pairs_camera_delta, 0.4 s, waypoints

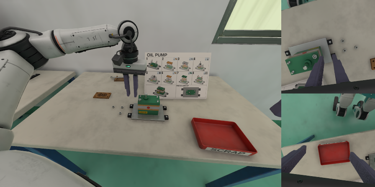R 370 53 185, -1 78 62, -92 -26 31, 128. L -42 1 467, 0 78 63, -98 -12 15, 25. Base. Head 24 38. Camera 429, 0 -78 -62

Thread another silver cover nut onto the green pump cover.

R: position x=+0 y=+0 z=+0 | L: position x=-29 y=+20 z=+33 rotation rx=+0.0 ry=-37.4 rz=-29.6 | head pan=-0.1 tilt=-0.1
